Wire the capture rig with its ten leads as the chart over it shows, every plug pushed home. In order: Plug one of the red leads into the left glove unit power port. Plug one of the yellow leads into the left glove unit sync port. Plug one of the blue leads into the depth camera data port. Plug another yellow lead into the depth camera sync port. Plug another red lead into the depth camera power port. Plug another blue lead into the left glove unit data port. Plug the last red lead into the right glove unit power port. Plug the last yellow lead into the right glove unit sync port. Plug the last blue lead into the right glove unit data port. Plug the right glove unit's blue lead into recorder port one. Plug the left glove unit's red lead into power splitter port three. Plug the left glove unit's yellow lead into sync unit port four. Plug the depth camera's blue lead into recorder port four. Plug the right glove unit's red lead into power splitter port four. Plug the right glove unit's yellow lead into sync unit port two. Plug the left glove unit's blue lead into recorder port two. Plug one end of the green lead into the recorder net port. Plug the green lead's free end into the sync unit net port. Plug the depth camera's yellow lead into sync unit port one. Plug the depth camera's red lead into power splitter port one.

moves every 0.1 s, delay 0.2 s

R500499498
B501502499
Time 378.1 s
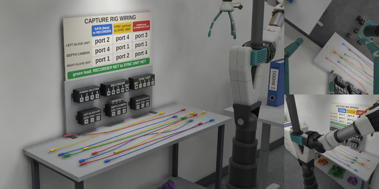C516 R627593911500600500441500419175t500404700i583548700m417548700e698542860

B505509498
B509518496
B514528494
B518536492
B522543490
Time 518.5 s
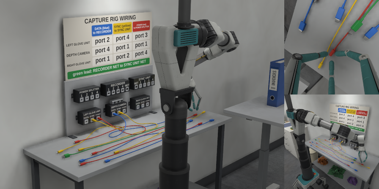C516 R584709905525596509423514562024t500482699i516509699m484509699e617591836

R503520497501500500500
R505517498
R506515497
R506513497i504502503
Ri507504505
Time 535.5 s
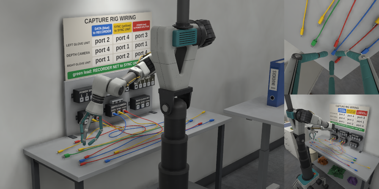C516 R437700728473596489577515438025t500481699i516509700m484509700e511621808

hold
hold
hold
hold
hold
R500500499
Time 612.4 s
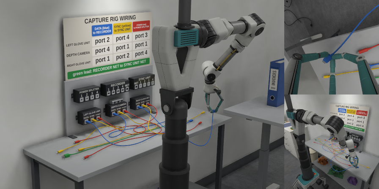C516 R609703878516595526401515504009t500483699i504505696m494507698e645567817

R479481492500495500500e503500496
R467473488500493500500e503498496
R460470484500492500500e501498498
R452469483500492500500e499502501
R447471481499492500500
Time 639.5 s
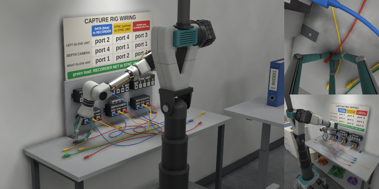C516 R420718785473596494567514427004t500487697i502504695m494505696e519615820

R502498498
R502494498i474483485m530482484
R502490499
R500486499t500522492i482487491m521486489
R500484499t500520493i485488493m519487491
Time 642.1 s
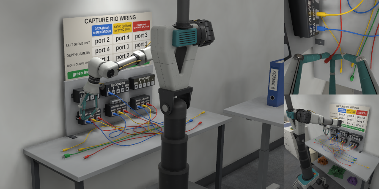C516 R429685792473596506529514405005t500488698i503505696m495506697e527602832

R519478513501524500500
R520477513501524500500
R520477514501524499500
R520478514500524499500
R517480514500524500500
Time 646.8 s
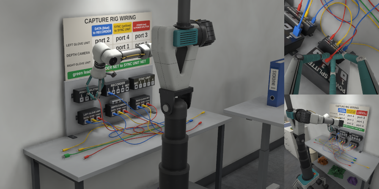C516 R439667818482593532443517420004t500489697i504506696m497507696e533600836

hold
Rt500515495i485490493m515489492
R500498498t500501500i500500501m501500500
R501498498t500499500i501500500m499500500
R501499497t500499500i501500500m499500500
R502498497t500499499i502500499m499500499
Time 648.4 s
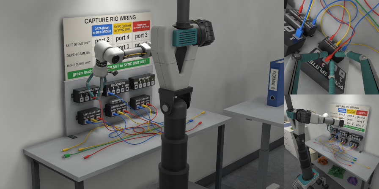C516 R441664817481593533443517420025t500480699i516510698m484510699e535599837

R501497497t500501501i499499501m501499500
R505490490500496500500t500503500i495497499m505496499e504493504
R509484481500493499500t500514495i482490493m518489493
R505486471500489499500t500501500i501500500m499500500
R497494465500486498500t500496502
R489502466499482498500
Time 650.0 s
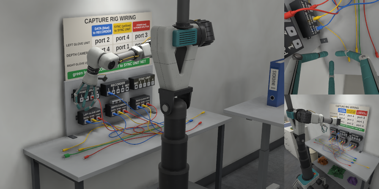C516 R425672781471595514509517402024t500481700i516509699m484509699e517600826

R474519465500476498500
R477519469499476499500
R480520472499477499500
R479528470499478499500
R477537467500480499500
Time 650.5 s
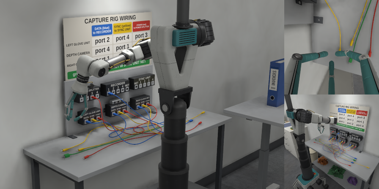C516 R414681765471596502544516412024t500481700i516509699m484509699e507601817

R478543469500481499500
R481542474500482499500
R486536481500485499500
R490529486500488499500
R494517491500492500500
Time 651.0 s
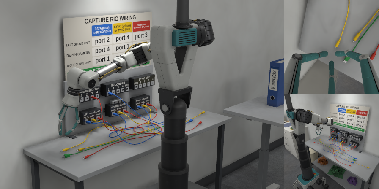C516 R405698752474596494568514428024t500481700i516509699m484509699e499607804

R498508496
hold
hold
hold
hold
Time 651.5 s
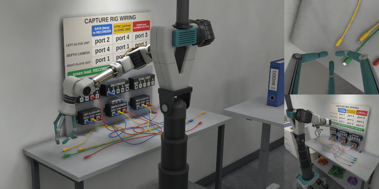C516 R403704750475596491575513435024t500481700i516509699m484509699e498609801

R501508500
R503517502
R507521507
R512519511
R516512515
R517507516
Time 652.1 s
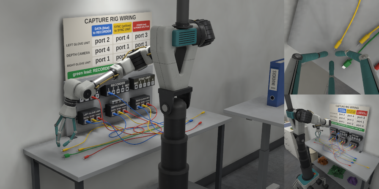C516 R405710751475596491575513435024t500481700i516509699m484509699e500612801

R514505513
R509506508499500500500
R504511503
R501515500
R500517498
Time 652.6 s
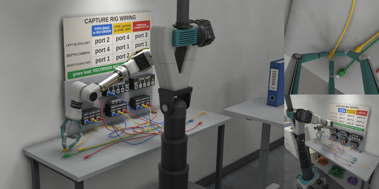C516 R410713757475596491575513435024t500481700i516509699m484509699e504613806

R499515498
R500512498
Ri506504505
Ri509505506
Ri511506507
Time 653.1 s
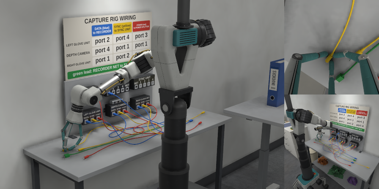C516 R410717757475596491575513435019t500482699i509505695m484509699e504616804

Ri513507507
Ri515509508m500500501
Ri517510508
Rt500505500i505503505m504498500
R500509498i503502504m505497500
Rt500505500
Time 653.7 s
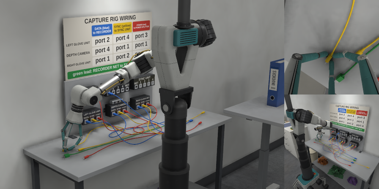C516 R410717757475596491575513435019t500481700i509505696m484509700e504616804

R500509498t500500499i507504504m505498500
Rm505498500
Rm505498500
Rt500499500
Rm504498500
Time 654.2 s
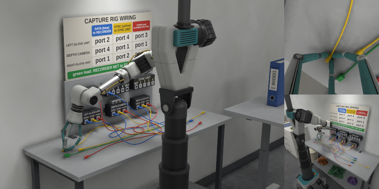C516 R410717757474596490575513435013t500483699i508504696m488507699e504616804

Rm504498500
Rt500499500
Rm504498500
hold
Rt500505499i500501502m506497498
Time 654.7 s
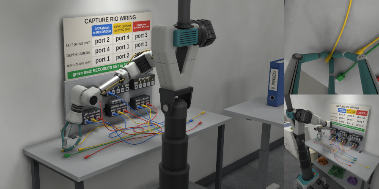C516 R410717757474596490575513435014t500482699i508503696m489506699e504616804

Rt500517494i485493495m521488491
Rt500527489i473486487m534481482
Rt500529487i472482484m533482482
Rt500528488m531481483
Rt500527489i475481485m530481484
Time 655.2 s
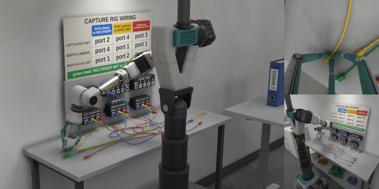C516 R410718757474596490575513435004t500486697i503503695m494504696e504616804

R502506500
R502503500e499498501
R502501500i476480485
R502498500
R502494500
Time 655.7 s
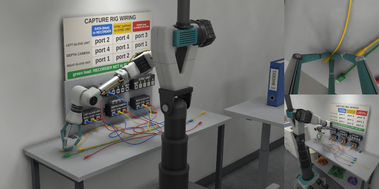C516 R410718757474596490575513435003t500486697i502503695m494503696e504615804

R502491500i476479484
R500487499t500520493i484483490m521485490
R500484499t500518494i486484492m518487492
R500481498t500519493i486484491
R500479499
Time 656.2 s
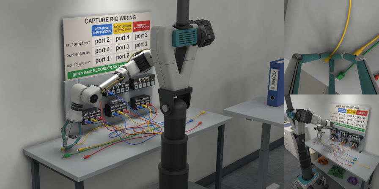C516 R410714757475596490575513435004t500485698i503502695m495503697e504613806

R500477498
R500475499i485483490m517487491
R501479498
R500486499
hold
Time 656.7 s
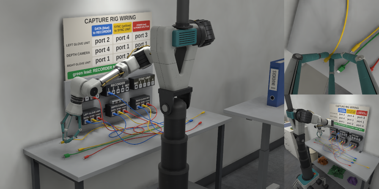C516 R410705757475596490574513435004t500485698i504502695m495503697e504609809

Rt500521493m516487492
hold
Rt500521492i486482490m515487492
R502498500
R508492507501502500500
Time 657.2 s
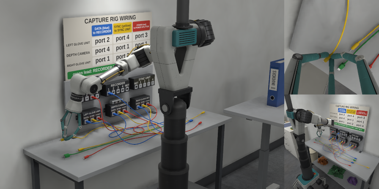C516 R410703757475596490575513435004t500485698i504501695m495503697e504608810

R516483516501505500500
R525473524500508500500
R530465529500510500500t500522491i486482490m514487493
R531458532500511500500e530477537
R530452532500512500500t500524491i484481489m515486492e529473535
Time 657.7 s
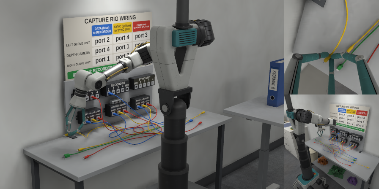C516 R416697763474596492570513430004t500485698i504501695m495503697e508606816

R526447530500513500500t500527489i481479486m519484489
R523444528500514499500t500530487i478477484m522482487
R521442526500514499500t500532486i476476482m524481486
R522444527500514499500t500531487i477476483
R527452531501513499500t500528488m523481486
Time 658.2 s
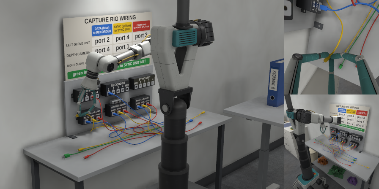C516 R428673779472596498554514417003t500485698i503501695m495502697e523593833

R533463536501513499500
R539476540500515499500t500526490i481478487m519484490
R543486543500517499500t500520493i489482492m511488494
R545493545500517499500t500522492e554494519
R546497545501515499500t500525491e555495516
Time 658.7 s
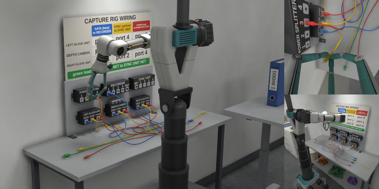C516 R442658796473596504534514407004t500484698i503500695m494502697e539585842

R547499546501514499500e559494514
R548499545501514500500e559495510
R548499546500514500500
R547499546500514500500
R547499546500514499500
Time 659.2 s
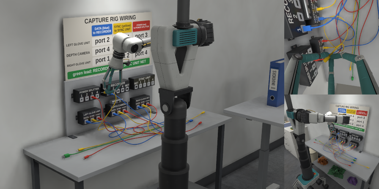C516 R461658815474596510515514402004t500484698i503501695m494502698e559583848

R547499545501514499500
R547499546501514499500t501525490m511487494
R547499546501514499500
R547499546501514499500
R547499546501515500500e550489489
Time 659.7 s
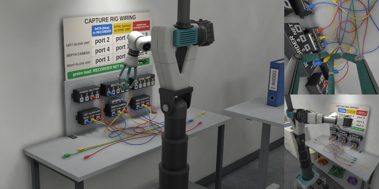C516 R483658839478596516492514401004t500484698i503501695m494502698e588581848

R547499546501515500500e548490487
R547498546500514500500
R547498546500514500500
R547498546501514500500i489483492m510486494
R547499546501514499500
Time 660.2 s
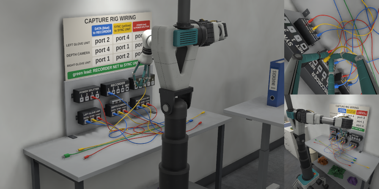C516 R503658860481596520471514405004t500484698i503501695m494502698e608578842

R546499546501514499500
R545499546501516500500
R543500545501517500500
R537503545501515500500
R528507544501511500500
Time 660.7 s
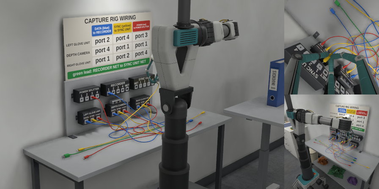C516 R523658881487596524451515414004t500484698i503501695m494502698e620576837

R513514539
R501518534500503500500t501526490m510485494
R492518525e482503510
R489514517e483502509
R491507508e490502505
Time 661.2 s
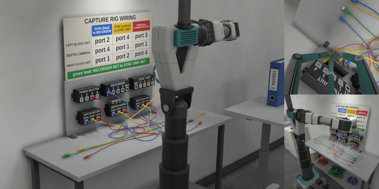C516 R529665898489596525442514420004t500484698i503501695m494502698e617577838

hold
R499500499
R500499499501500500500
hold
hold
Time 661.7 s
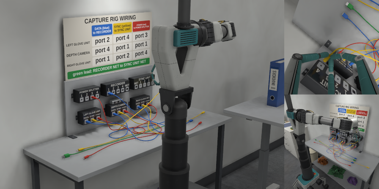C516 R527667901489596526442515420004t500484698i503501695m493502698e614578840

R500498498
R500498498500499500500
R499497499499498500500t501526489i491483493
R497497500499497499500
R497497501499496499500
R496497501499496499500
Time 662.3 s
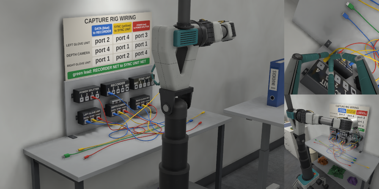C516 R527667901489596525444515419004t500485698i503501695m493502698e614578840

R496497501
R496498502t501525490m510484493
R495499502
R495499503
R495498503
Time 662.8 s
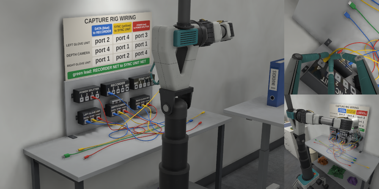C516 R525667902489596524447514417004t500485698i503501695m493502698e612578841

R496498502502500502500
R498498500504500504500t501527490i489482492m512483492
R499499499506500506500t501530488i485480489m515481490
R500499499507500507500t501532486i482478486m519479487
R499499499506500506500i480477485m520478486
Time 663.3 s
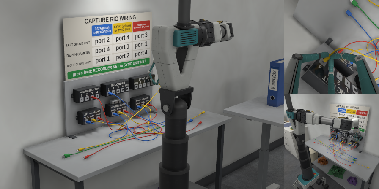C516 R524667903486595527446515417004t500485698i503501695m494502698e613578840

R499498499t501529488
Rm520479487
hold
hold
R496497501
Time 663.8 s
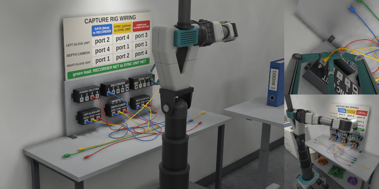C516 R524667903481593531445516418003t500485698i503501695m494501698e616578839

R494497503i481476486m519479488
R492496504
R492496504
R491495505
R490496506m517480488
R489495507
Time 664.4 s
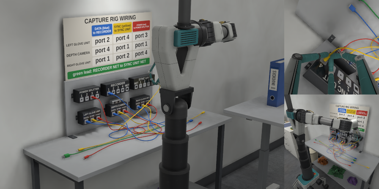C516 R523667904482593531445516418004t500484698i504500695m495501698e615579839

R488495507
Rt501530488i480476485m515479489
Rt500529488i472486485m531483481
R496497501
R499498498
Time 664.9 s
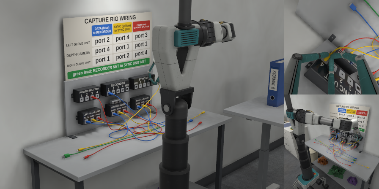C516 R522667905482594531444516418004t500484698i505500695m496501697e613579840

R500499496t500526490i470483483
R500499497
Ri471484484
hold
hold
